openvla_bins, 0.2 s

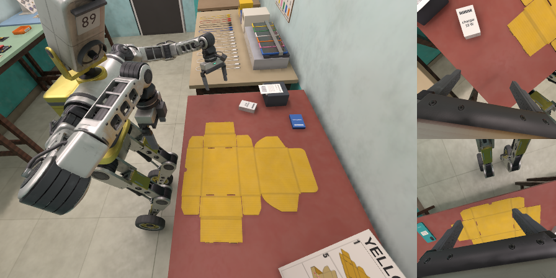R -163 -24 644, 7 64 77, 4 -77 64, 110. L 42 -293 1032, 24 77 59, -80 50 -32, 110. Base. Camera 731, -7 -64 -77

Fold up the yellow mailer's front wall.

128 128 128 128 128 128 255 144 154 113 124 101 99 255 128 128 128
